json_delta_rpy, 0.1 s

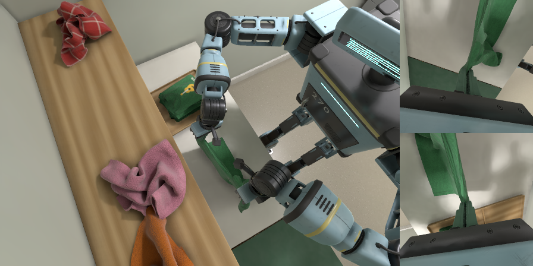R 528 -177 195, 18 2 -98, 98 6 18, 3. L 510 90 270, 16 1 -99, -99 -5 -16, 4. Base. Camera 679 77 1044, -17 -30 -94, -88 47 0

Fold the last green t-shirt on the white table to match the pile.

{"right": {"position": {"x": 7.5, "y": 0.5, "z": -7.0}, "rotation": {"roll": 0.2, "pitch": -1.2, "yaw": 0.2}, "grip": 0.01}, "left": {"position": {"x": 9.0, "y": 0.8, "z": -8.3}, "rotation": {"roll": 0.1, "pitch": -1.6, "yaw": -0.2}, "grip": 0.01}}
